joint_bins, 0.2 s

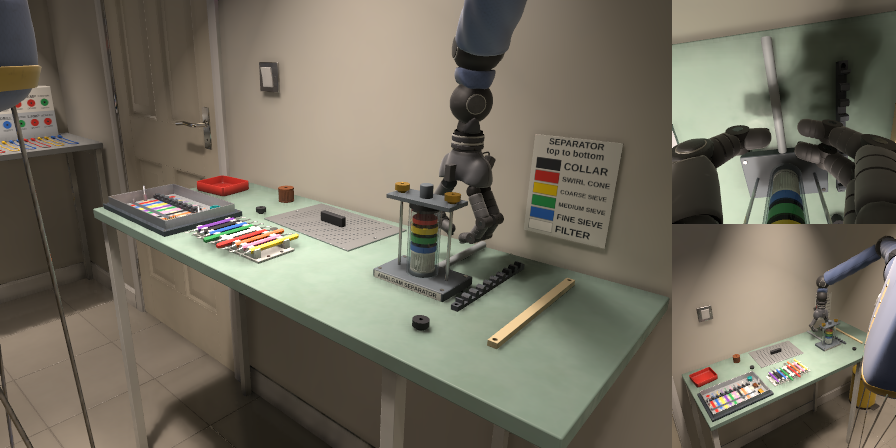R joints 87 85 -120 94 -56 -2 -125, 510 -771 914, 1 1 -100, -73 -68 -1, 28, tips 0 -26 158, 15 25 160, -15 24 160. Torso joints 933. Base. Camera -481 -652 1267, 94 12 -32, 13 -99 0

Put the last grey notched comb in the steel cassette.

125 140 130 123 130 132 95 48 128 128 128 128 128 128 128 128 128 128 128 128 128
